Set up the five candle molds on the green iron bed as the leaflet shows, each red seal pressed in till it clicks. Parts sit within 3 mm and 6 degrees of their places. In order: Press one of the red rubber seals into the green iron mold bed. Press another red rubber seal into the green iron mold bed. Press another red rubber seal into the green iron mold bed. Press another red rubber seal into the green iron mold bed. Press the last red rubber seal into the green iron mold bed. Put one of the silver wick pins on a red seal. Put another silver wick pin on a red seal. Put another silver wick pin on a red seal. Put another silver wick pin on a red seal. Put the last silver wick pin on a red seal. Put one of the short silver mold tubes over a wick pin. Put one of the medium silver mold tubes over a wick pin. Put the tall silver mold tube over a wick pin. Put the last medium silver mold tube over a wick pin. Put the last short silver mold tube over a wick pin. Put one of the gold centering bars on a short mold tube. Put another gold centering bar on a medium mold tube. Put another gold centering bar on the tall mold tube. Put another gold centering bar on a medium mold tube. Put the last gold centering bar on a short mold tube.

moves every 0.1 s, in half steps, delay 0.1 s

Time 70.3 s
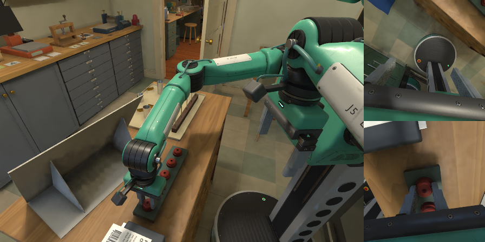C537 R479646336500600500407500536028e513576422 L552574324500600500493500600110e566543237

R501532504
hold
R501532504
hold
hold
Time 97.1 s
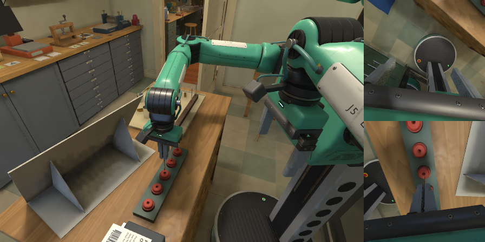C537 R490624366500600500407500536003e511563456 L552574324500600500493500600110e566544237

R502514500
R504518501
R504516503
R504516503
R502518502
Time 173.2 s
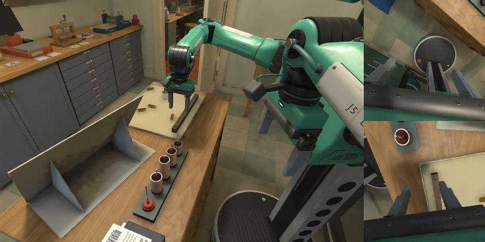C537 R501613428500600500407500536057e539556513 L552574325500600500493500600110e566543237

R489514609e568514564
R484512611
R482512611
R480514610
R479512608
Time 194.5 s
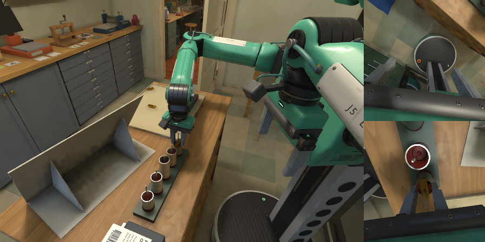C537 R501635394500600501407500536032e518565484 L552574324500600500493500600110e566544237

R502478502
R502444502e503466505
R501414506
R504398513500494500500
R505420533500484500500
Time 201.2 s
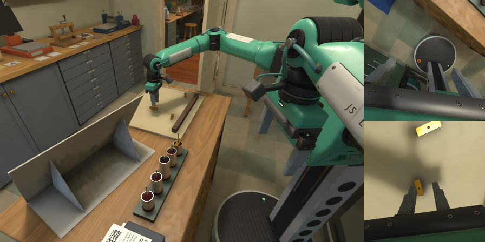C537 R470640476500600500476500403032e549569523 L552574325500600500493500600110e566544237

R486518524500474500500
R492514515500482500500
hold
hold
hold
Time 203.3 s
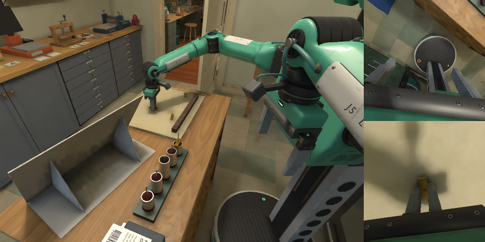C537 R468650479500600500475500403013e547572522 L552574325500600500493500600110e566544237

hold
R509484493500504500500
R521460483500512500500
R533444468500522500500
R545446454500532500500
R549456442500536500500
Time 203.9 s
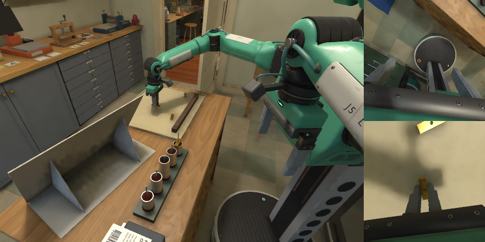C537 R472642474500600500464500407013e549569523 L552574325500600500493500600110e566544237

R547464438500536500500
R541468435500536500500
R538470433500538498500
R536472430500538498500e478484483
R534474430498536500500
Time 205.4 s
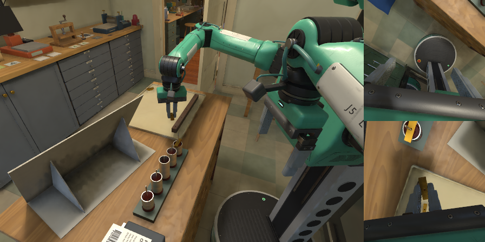C537 R495620417500600500401500487013e530559503 L552574324500600500493500600110e566544237

R513478425500536500500
R513478425500536500500
R513480425500538500500
R510484427498538500500
R509494433498534500500
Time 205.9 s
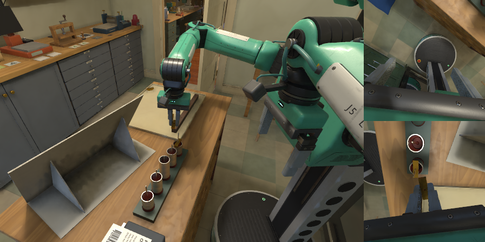C537 R498616396500600500402500522013e520555487 L552574324500600500493500600110e566544237

R508506443500528500500
R505510462500520500500e485494462
R504504482e493498481
Re499498496
hold
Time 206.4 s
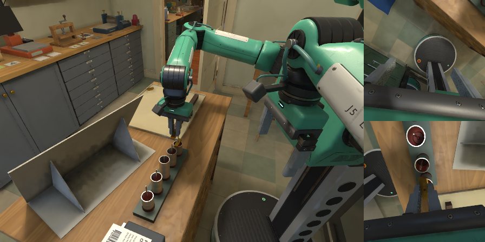C537 R499617387500600500407500536013e517554478 L552574324500600500493500600110e566544237

hold
R496502485
R490504468
R489504462
R493504467
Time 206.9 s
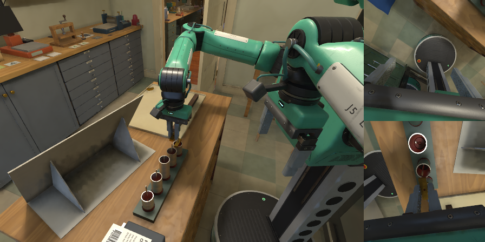C537 R497618383501600500407501536013e516555475 L552574324500600500493500600110e566544237

R497508479500500502500
R499514494
R502516502
R501514504
R501508504
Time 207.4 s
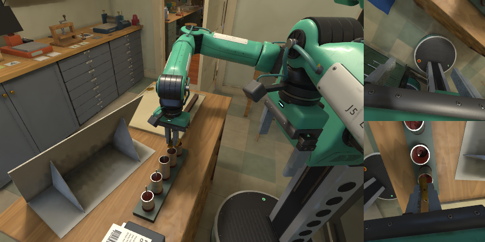C537 R496622379500600500407500536013e514557470 L552574324500600500493500600110e566544237

R502502502
hold
hold
R501516504
R501534506
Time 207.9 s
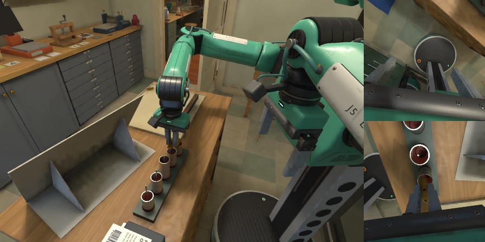C537 R496622379500600500407500536013e514557470 L552574324500600500493500600110e566544237

R501536506
R500528502
R502522500
R502516500
R502506502
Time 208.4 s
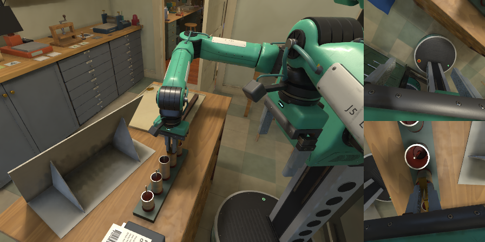C537 R496631380500600500407500536013e514562470 L552574324500600500493500600110e566544237

hold
hold
R502504502500500500519
hold
hold
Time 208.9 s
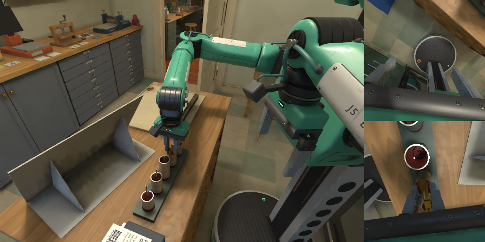C537 R496631380500600500407500536031e514562470 L552574324500600500493500600110e566544237

hold
R504494503
R504464503
R503430505
R513416520500498500500
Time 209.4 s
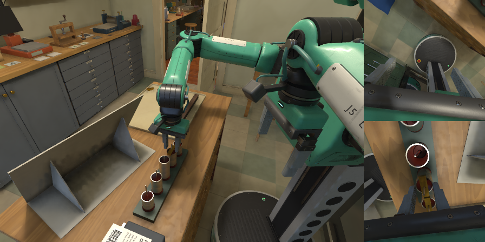C537 R496627380500600500407500536032e514561471 L552574324500600500493500600110e566544237

R524426544500496500500
R532466573500492500500
R535508598500490500500
R527532609500490498500e543516597
R517534609500490498500e549518596
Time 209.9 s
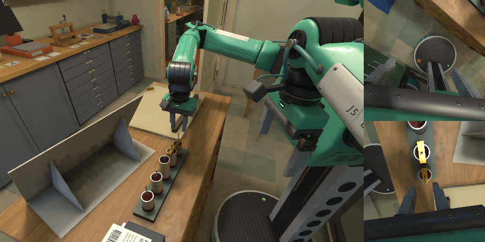C537 R503618397499600500405499530032e520555485 L552574324500600500493500600110e566544237

R507534610500490500500e556518593
R500534611500490500500
R493532610500490500500
R487534609502490500500
R483534609502490500500
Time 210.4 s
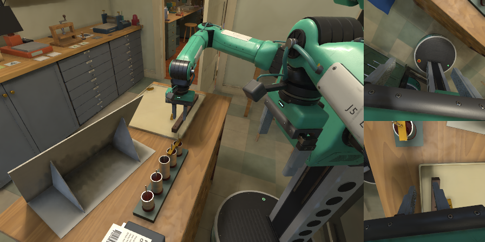C537 R503627426500600499402500521032e535561510 L552574324500600500493500600110e566544237

R479534608500490500500
R475534606500490500500e558514549
R474536601502492500500e547510537
R477544580502494500500e533512525
R485552552500496500500
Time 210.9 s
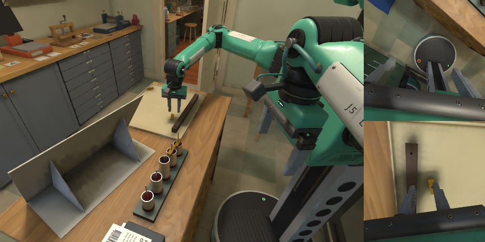C537 R496638456500600500401500512032e553566526 L552574325500600500493500600110e566544237

R492536525
R499510506502498502500
hold
R502498498500500500500
hold
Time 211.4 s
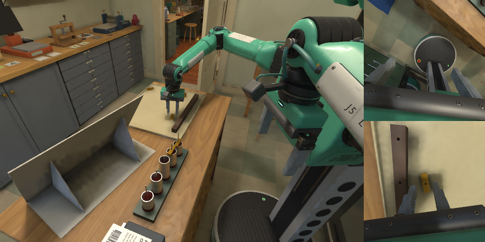C537 R494643459500600500401500511032e555568527 L552574325500600500493500600110e566544237

hold
R502498498
hold
hold
R502498498
hold
R502498498
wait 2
R500516502
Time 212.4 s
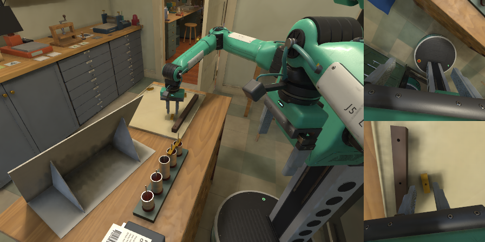C537 R494643459500600500401500511032e554568527 L552574325500600500493500600110e566544237

R499532504
R499532504
R500524500
hold
R502502500
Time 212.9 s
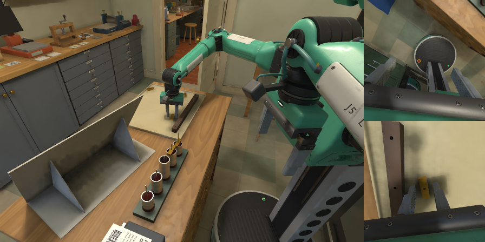C537 R494650459500600500401500511032e553570526 L552574325500600500493500600110e566544237

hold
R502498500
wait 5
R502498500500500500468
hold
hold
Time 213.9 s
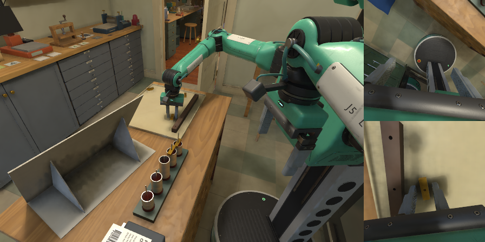C537 R494650459500600500401500511020e554570526 L552574325500600500493500600110e566544237

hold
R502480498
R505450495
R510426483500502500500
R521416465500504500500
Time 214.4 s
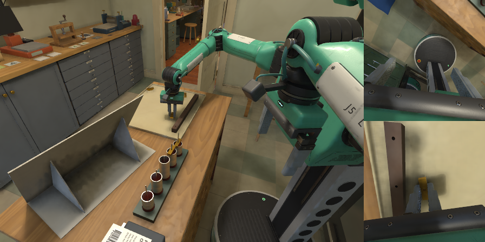C537 R494646459500600500401500511013e554569527 L552574325500600500493500600110e566544237

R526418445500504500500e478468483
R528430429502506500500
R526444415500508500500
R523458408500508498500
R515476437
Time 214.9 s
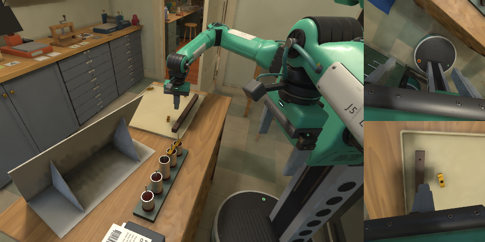C537 R501625441500600500401500517000e545561520 L552574325500600500493500600110e566544237

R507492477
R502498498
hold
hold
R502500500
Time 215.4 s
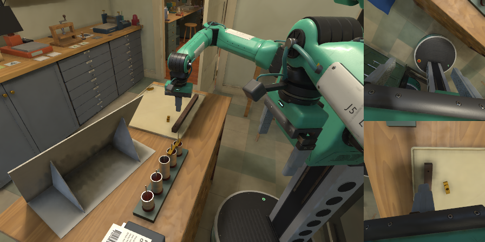C537 R502624436500600500402500518000e543561518 L552574325500600500493500600110e566544237

R500496500502502500540
R497490506506510499540
R492486511510520497540
R490486517513530496540
R487490518515534496528
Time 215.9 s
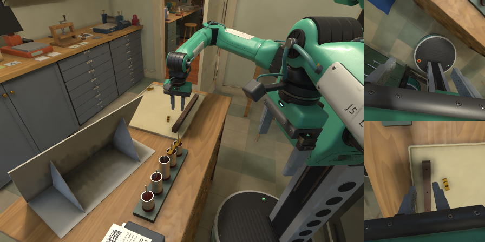C537 R501622437501600504403500525040e542560517 L552574325500600500493500600110e566544237

R487494520515534494500
R487496520515534492500
R489496521515534492500
R489496521515534492500
R487498520516534490500
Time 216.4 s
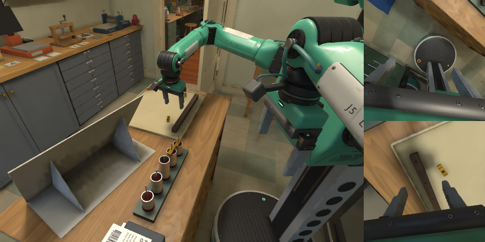C537 R496621443512598517418500557068e538558512 L552574324500600500493500600110e566544237

R487500520514536490500
R487502518512536488500e484496482
R489504519512534488500
R487504518512534488500
R487504518510534487500
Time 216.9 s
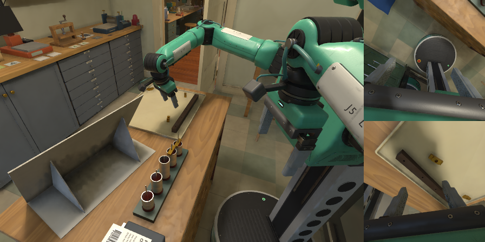C537 R493621447528594521438500579068e534557509 L552574324500600500493500600110e566544237

R489506519508534485500
R489508519506534485500
R488510516506534485500e484504482
R488514514506536485500e483492477
R488516512506534485500e483498477
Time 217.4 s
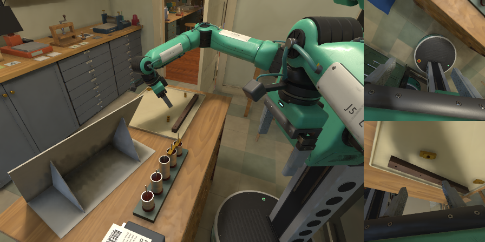C537 R489624452548586515470501595068e531558504 L552574325500600500493500600110e566544237

R488520514504534484500e484514482
R488526514502534484500
R490534513502534484500
R493546509502526488500
R495550507499514494500
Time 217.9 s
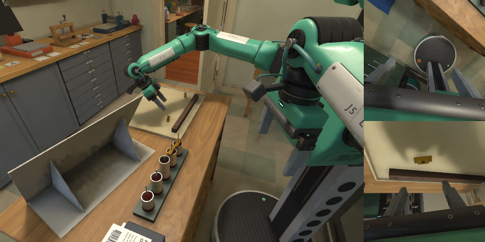C537 R485630456562578501498500600068e528563502 L552574325500600500493500600110e566544237

R497530504498506498500
R500510500
hold
hold
R510516501
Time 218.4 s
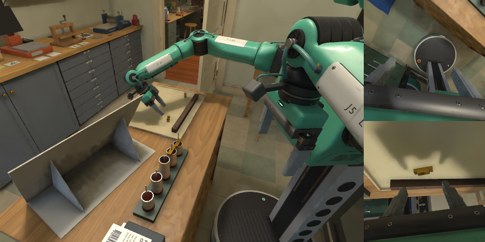C537 R484637456565576496505500600068e527567500 L552574324500600500493500600110e566544237

R516532500
R518536501
R514528500
R512524500
R510522499
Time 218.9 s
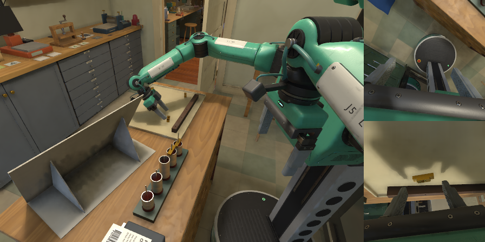C537 R487645456564576496505500600068e528571502 L552574325500600500493500600110e566544237

R510520499
R508520499
R506512499
hold
R502498500
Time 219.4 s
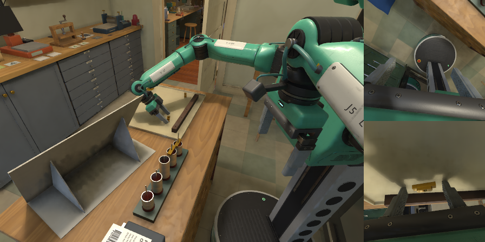C537 R489650456564576496505500600068e528573502 L552574325500600500493500600110e566544237

hold
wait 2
R502498500500500500460
R502498500500500500460
R502498500500500500460
R502498500500500500460
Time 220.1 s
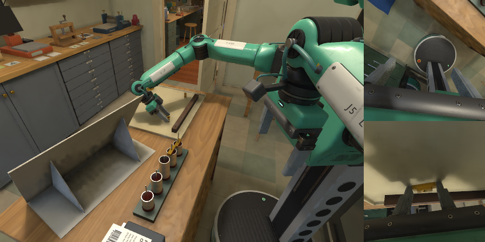C537 R489650456564576496505500600045e528573502 L552574325500600500493500600110e566544237

R502498498500500500490
R502498498500500500490
R502490500501498506490
R500478502500492514500
R495472503501486522500
R493476505500482526500
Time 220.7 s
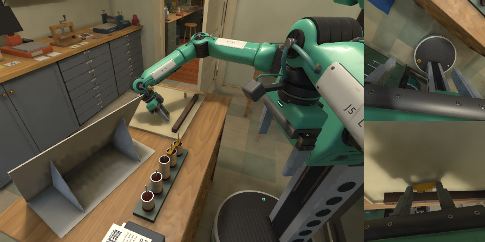C537 R488647457557582500500500600045e530569504 L552574325500600500493500600110e566544237

R493484505498480530500
R491488505496480532500e519474523
R492490503496478532500e523478525
R492492503496478532500e523488525
R492494501493478533500e526492528
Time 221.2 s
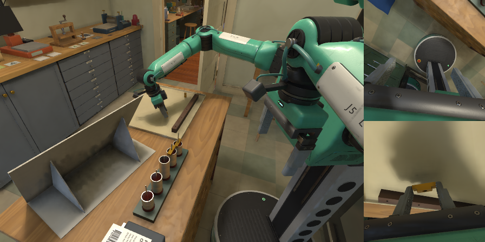C537 R486644458531595506480500598045e536564512 L552574325500600500493500600110e566544237

R492494501491478533500
R492494501490480531500
R490494501490480529500
R492494501488480531500
R492496499486478530500
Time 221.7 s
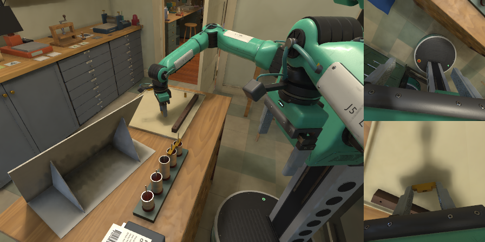C537 R483643458502600501461500592045e546563520 L552574325500600500493500600110e566544237

R492496499486478528500
R492496497486478528500
R492498497484480528500
R494498497482480528500
R494498497480480527500
